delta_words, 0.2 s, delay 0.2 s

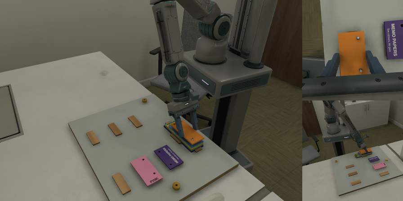R 138 573 666, 23 91 -34, -84 1 -54, 57. Base. Camera 645, 0 55 83, 100 0 0

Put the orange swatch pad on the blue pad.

R down 8 away 1 close 8 B500500500
